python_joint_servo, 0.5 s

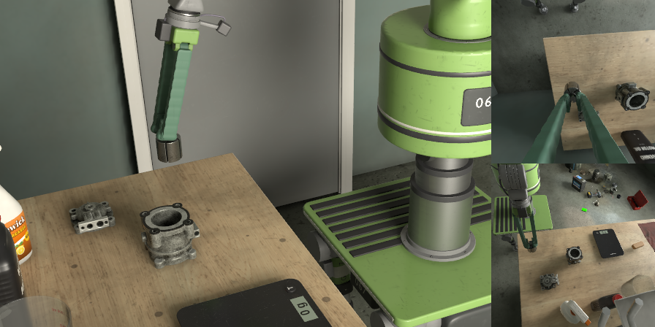R joints 89 44 87 1 33 -3, 90 -719 142, 2 -27 -96, 100 6 0, 14. Torso joints 112. Camera 1480 -1014 833, -83 28 -49, 35 94 -5
arm.servo_j([1.546, 0.762, 1.523, 0.017, 0.582, -0.053])
arm.gripper.move(0.014)
torso.move(0.112)

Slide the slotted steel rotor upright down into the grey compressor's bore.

arm.servo_j([1.404, 0.818, 1.343, 0.011, 0.697, -0.026])
arm.gripper.move(0.000)
